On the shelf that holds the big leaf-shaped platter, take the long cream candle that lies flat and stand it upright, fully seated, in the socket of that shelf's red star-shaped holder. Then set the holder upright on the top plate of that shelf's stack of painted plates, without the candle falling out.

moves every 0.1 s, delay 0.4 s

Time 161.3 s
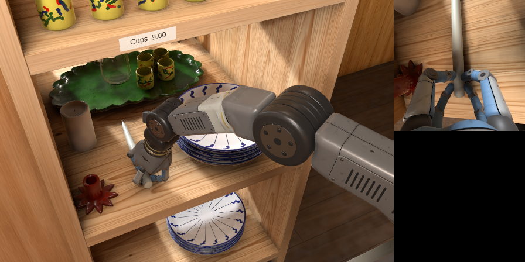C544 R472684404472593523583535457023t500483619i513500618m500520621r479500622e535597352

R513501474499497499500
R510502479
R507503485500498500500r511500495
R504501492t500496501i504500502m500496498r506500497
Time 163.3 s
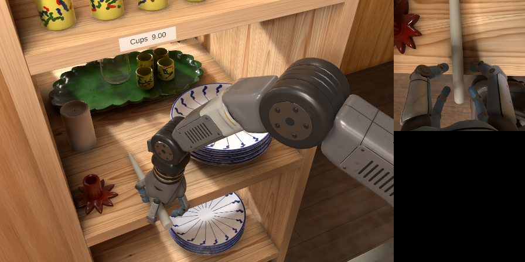C544 R482685381486599510592517465056t500465623i534500623m500535623r466500623e534585346

hold
R500498500500500500500
hold
hold
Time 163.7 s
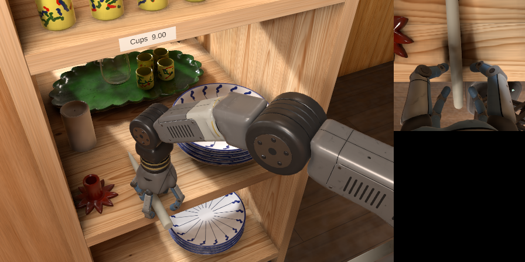C544 R480686385499600500594501465056t500465623i535500623m500535623r466500623e532601349

hold
R498500499500499500500t500504499i496500499m500495499r504500499
R497500499500497500500t500510497i486500496m500486496r514500496
R498500499t500510500i490500500m500490500r510500500
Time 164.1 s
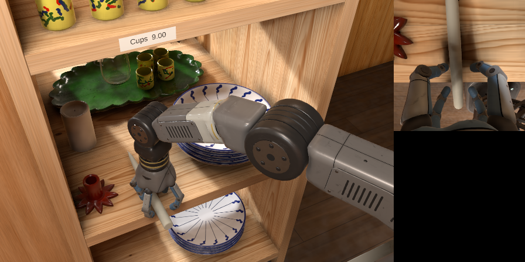C544 R480686385500600500594500465056t500465623i535500623m500535623r466500623e532602349

Rt500510501i490500501m500490501r510500501
Rt500508502i492500502m500492502r508500502
Rt500503499i495500499m500495499r505500499
Rt500511494i483500491m500483491r517500491
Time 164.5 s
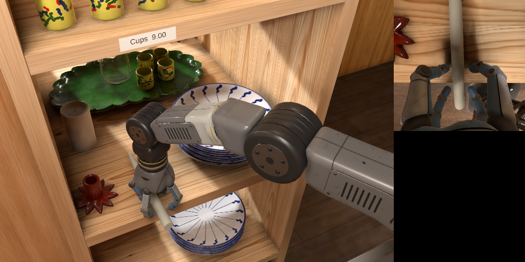C544 R479686385500600500594500466053t500467623i533500623m500533623r467500623e532604349

Rt500519488i472500482m500472482r528500482
Rt500522487i470500480m500470480r530500480
Rt500520488i472500482
Rt500519489m500472482r528500482
